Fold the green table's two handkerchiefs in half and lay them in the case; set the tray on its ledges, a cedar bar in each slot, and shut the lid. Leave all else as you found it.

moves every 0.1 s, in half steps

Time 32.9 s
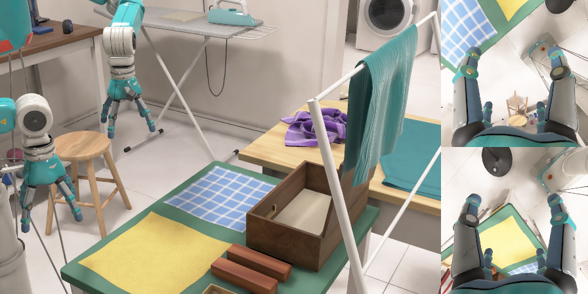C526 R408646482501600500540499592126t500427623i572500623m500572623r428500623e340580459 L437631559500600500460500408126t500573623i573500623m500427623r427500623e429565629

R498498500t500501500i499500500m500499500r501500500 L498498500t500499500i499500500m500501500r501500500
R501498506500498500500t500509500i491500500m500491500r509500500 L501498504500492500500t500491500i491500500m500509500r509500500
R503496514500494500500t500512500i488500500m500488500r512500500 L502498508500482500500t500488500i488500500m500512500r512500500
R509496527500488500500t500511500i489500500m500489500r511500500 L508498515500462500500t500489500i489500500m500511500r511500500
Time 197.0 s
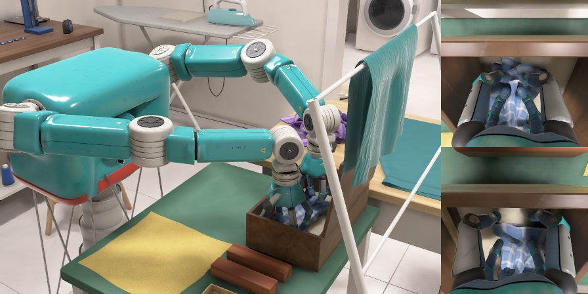C526 R535673503505600497479504598065t500463623i538500623m500541624r462500623e459618505 L557674538499600500598501521025t500519622i518500622m500481623r484500622e524602600

R497448505497500497500 L496450501497500495500t500511501i513500501m500489501r486500501
R493442504497500495500m500497499 L495440503496500493500t500517501i517500501m500484501r481500501
R487438505494500491500 L490434509493500487500m500486500
R483436508493500489500 L489434513490500484500i509500500
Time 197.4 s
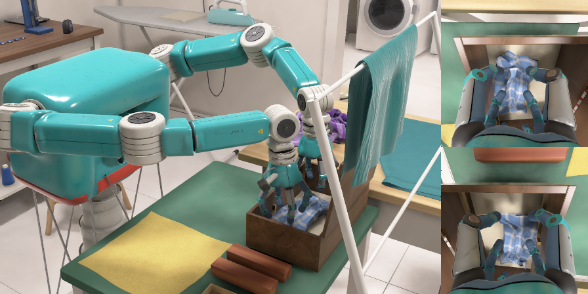C526 R534662504509599494479507597062t500463623i538500623m500538623r462500623e457611495 L556662538505600496598496521052t500533624i532500623m500468624r468500623e524593605

R483442508493498487500 L487440514489500482500
R485452506493498489500 L488450511492500483500
R487466505494500493500 L492466508493500489500
R491478504497500495500e495482487 L496478507495500495500
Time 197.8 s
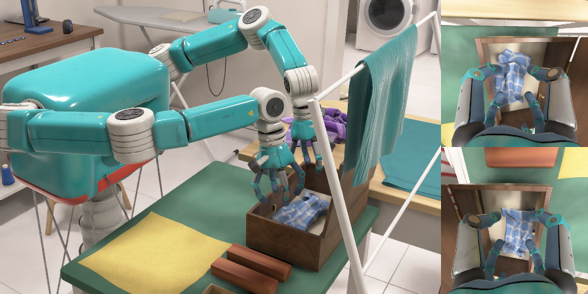C526 R530651505517598489479514597061t500463623i538500623m500538623r462500623e454606487 L554651540517598489597486522058t500536624i536500623m500464623r464500623e523583613

L497490505
R498494500500500500500 L498494500
hold
hold
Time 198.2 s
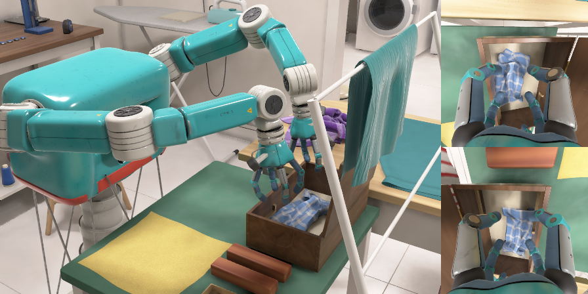C526 R530651505517598489479515597061t500463623i538500623m500538623r462500623e453604486 L554651541517598488597486522058t500536624i536500623m500464623r464500623e523582614

R500500500t500505500i495500500m500495500r505500500 L500498500t500494500i495500500m500505500r505500500
R504502499 L504500499
R506504499498500499500i495500500m500495500r505500500 L507504496501498498500t500494500i495500500m500505500r505500500
R508506498t500505500i495500500m500495500r505500500 L509508494t500494500i495500500m500505500r505500500
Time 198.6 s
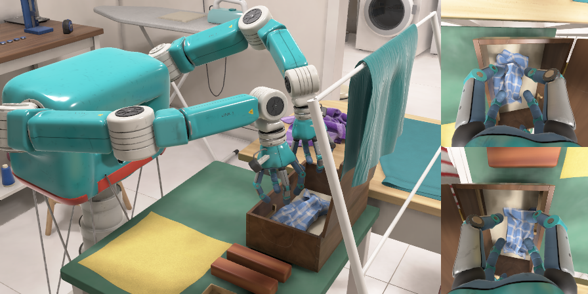C526 R531652505518598488479516597052t500467623i533500623m500533623r467500623e454605487 L555652540518598489596485522047t500530624i531500623m500469623r469500623e523583613

R509510496499500496500i495500500m500495500r505500500 L510510491t500494500i495500500m500505500r505500500
R511512495499500496500t500504500i495500500m500495500r505500500 L513512493t500494500i495500500m500505500r505500500
R512512497497500497500t500504500i495500500m500495500r505500500 L514512490t500494500i495500500m500505500r505500500
R512510497497500497500t500504500i495500500m500495500r505500500 L514510490t500494500i495500500m500505500r505500500
